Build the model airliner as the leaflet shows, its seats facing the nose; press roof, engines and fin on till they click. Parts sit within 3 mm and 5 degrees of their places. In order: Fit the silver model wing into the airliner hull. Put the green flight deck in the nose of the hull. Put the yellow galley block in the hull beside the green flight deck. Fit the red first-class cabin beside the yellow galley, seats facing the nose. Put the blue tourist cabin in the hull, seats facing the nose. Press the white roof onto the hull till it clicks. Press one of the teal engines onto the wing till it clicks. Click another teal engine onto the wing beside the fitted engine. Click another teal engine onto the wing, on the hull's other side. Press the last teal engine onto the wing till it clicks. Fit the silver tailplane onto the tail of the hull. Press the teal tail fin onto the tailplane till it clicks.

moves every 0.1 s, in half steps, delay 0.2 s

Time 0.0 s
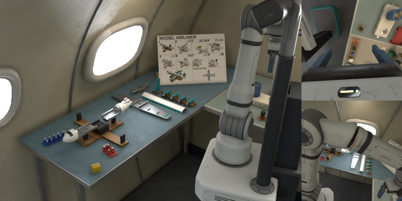C529 R639687662500600500535500594110e592605584

hold
B504500500
B513500498
B525500497
B536500494
B545500492
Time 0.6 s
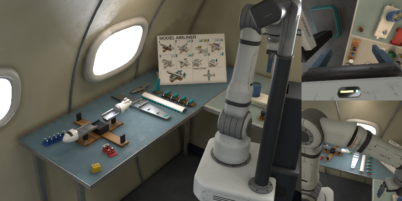C529 R635687664499600500535500594110e587605586

B549499489
B550499488
B547499488
B540499490
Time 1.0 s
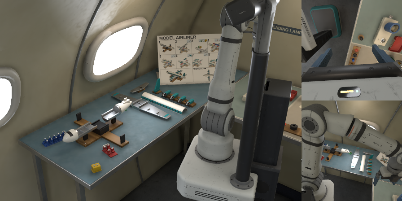C529 R618686670500600500536500593110e570605593

B529499492
B515499495
hold
hold
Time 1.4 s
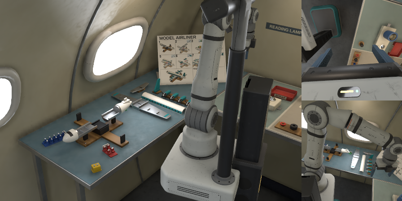C529 R608687674500600500537500593110e559605597

hold
hold
hold
hold
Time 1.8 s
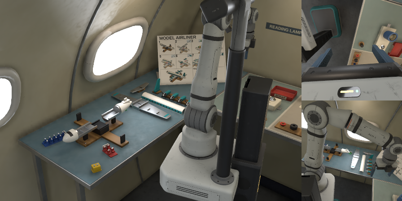C529 R608687674500600500537500593110e559605597

hold
R485502504500506500466 B500500500
R468508509500514500500
R437524519500526500500
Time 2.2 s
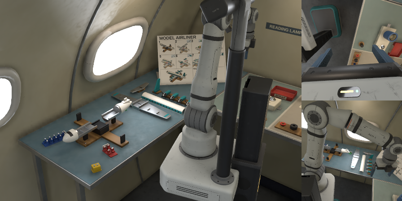C529 R608687674500600500539500592110e559605597

R411538528500538500500
R391550535500548500500
R381554535500552500500
R378558535501554502500
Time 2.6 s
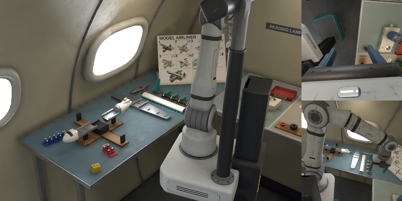C529 R592693679500600500560500580076e555605598

R379558537501554502500
R380560538501554502500
R378562538501554502500
R378562538501554502500
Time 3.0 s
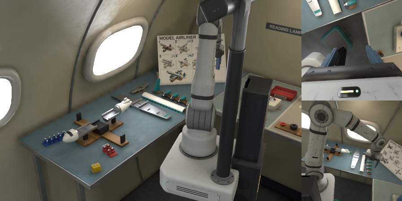C529 R567705686500600500585500553076e552606603

R379562537501552502500
R380562538501552502500
R380562538501554502500
R379562540500554503500
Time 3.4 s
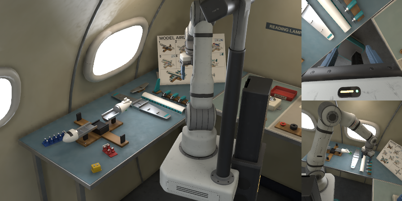C529 R543718694500600500598500519076e546609614

R379564540500552503500
R380564541501552502500
R380566538501554502500
R380566538501554502500
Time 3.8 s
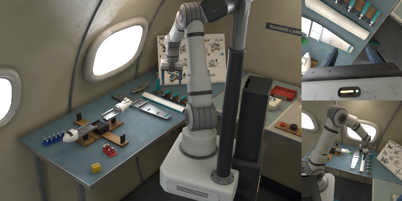C529 R519731701500600500598500483076e536615628

R382566540501552502500
R388564537501548502500
R401558534501544502500
R428546524501532502500
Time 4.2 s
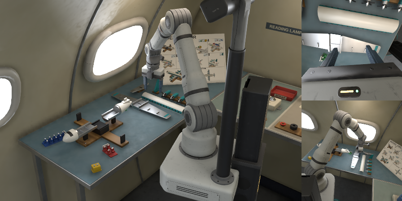C529 R495744708500600500586500449076e523626640

R456532516501520502500
R481516508
hold
hold
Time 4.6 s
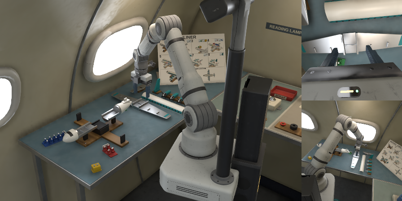C529 R484751711500600500576500436076e516633645

hold
hold
R497514500
R495532497497500500500
R493550495
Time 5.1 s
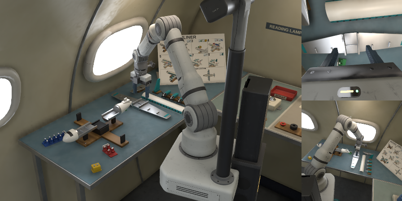C529 R484752712500600501577500436076e516634646

R495554497
R497550497
R499538498500500500470
R499520498
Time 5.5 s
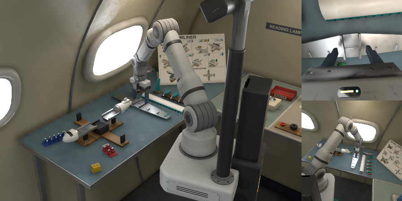C529 R483762711500600499577499436076e514639650

R500506500
R500500500
hold
hold
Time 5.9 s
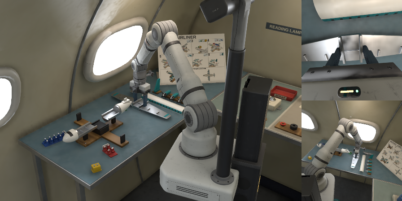C529 R483765711500600499577499436056e513640651

R500498500
R500486500
R500470500
R497442497
R494416492
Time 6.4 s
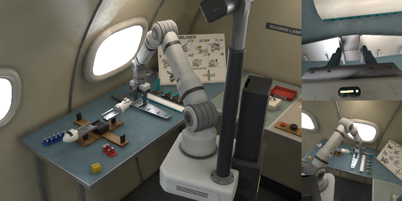C529 R483763711500600499577499436055e513639650

R485396479
R475388464
R457398442
R444416424
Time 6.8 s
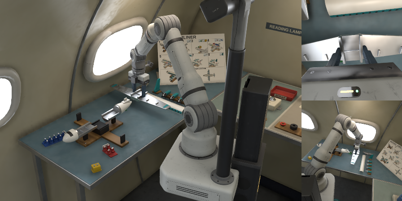C529 R480744707500600499577499436055e516629640

R432442411
R426462403
R422484398
R421498397
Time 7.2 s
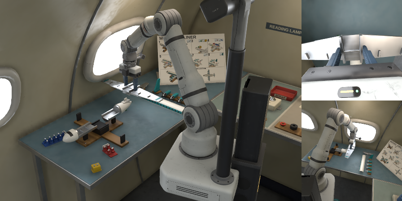C529 R467731690501600499576498435056e514621627

R422512398
R422520398
R425530399
R426536400
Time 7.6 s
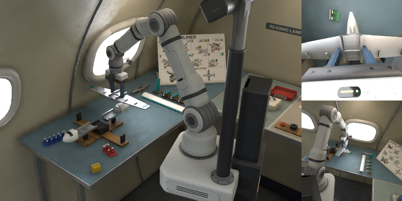C529 R451732670501600499577499436055e508619618

R432542408
R440542420
R458536447
R478528471
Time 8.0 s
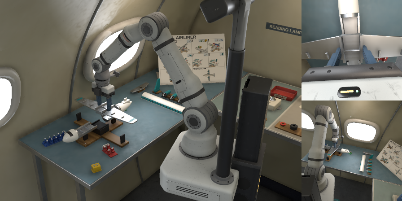C529 R437740651501600499577499436055e499622612

R492514491
hold
R500498500
hold
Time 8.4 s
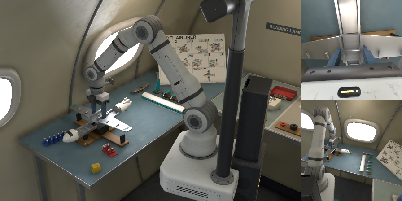C529 R434744647500600499577499436055e495624612

hold
R500502497505498503500
R499506496511498507500
R499512496
R500520497
R499528498
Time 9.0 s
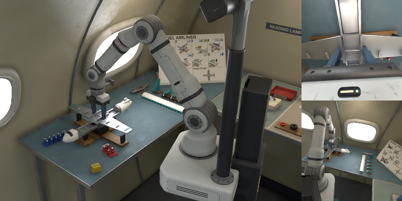C529 R434745647498600504577504436055e496623610

R502536499
R501540502
R503534503
hold
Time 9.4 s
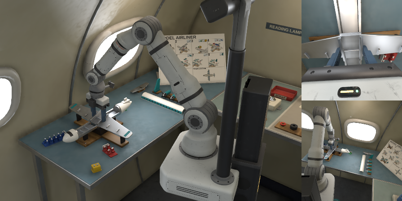C529 R434749646499600505577504436056e493625611

R504530505
R504528505498498507500
hold
hold
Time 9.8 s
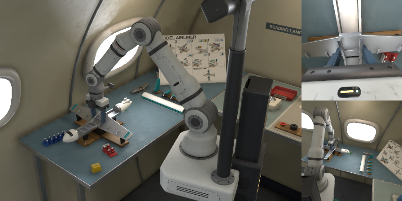C529 R434749646500600504577503436056e493625611

R504518505
R504506505
R504492505
R504480505
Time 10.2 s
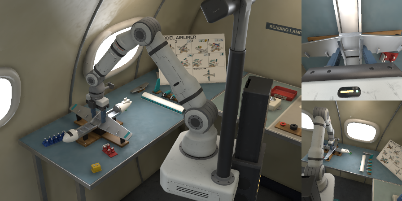C529 R434749646499600504577504436055e493625611

R501470502
R500468500
R502480499
hold
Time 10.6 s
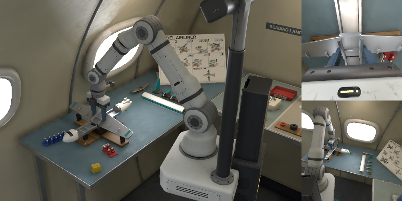C529 R434745646497600504577505437055e496622610

hold
hold
R499498498491500505500
R499498498483500511500
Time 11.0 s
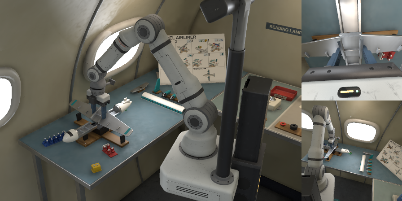C529 R434744646497600504577505437055e497622610

R500498500476500515500
R500498500473500518500
R500498500471500519500
R500498500473500518500
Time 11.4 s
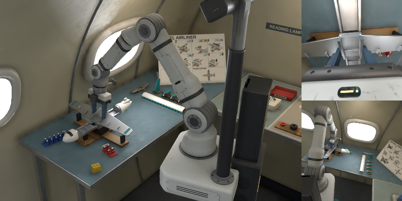C529 R434744646488599489577503436055e499622614

R500498500475500516500
R499498498478498514500
R500498500486500509500
hold
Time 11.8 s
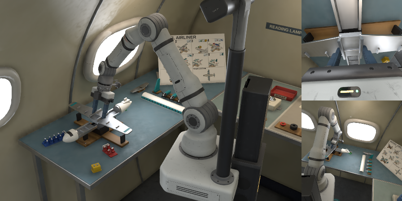C529 R434744646477593472577500437055e500624619

hold
hold
R500498500
hold
R499500498
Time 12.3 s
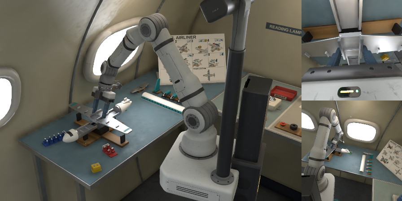C529 R434744646475592470577500436055e500624620

R500504500500498500500
R500508500
R502510499
R502510499
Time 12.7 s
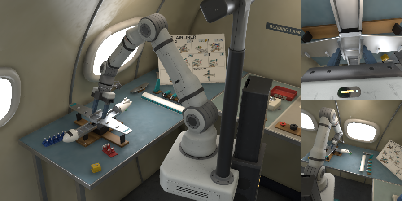C529 R433745646476592470578500437055e500625620

R500510500
R500510500
R500512500
R500510500
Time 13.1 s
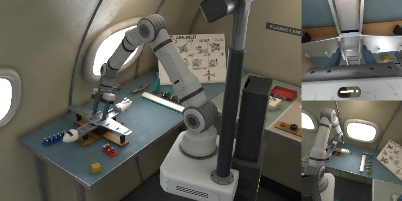C529 R433747646476592470578500437055e499626621

R501510502
R501510502
R502512499
R502510499
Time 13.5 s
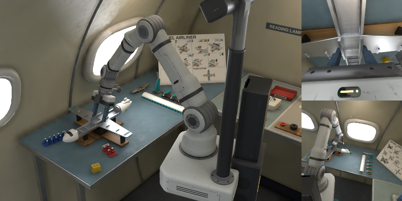C529 R433750646476592470578500437055e498627622

R500510500
R501510502
R500508500
hold
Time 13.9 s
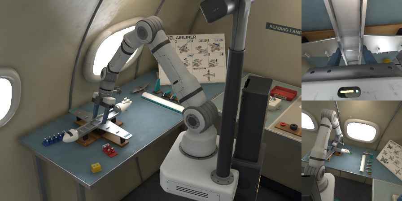C529 R433752646476592470578500437055e497628623

hold
hold
R500500500500500500513
hold
hold
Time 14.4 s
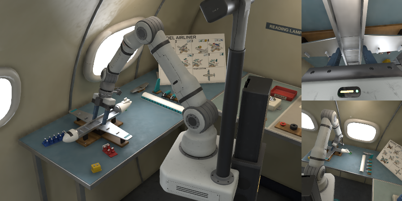C529 R433753646475592470578500437055e496628623

hold
R502498499
R502486499
R503470503500498500488
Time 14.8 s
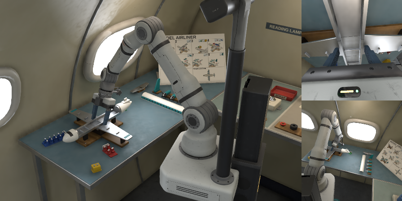C529 R433753646475592470578500437068e496628623

R508448519506490500500
R517436538513478502500
R529438572521458503500
R540452597527442504500
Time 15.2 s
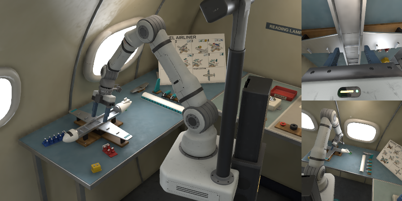C529 R434745648477593471580502440058e501624621

R546472616530432501500
R548486619530428498500
R548500619529426497500
R548514619527426495500
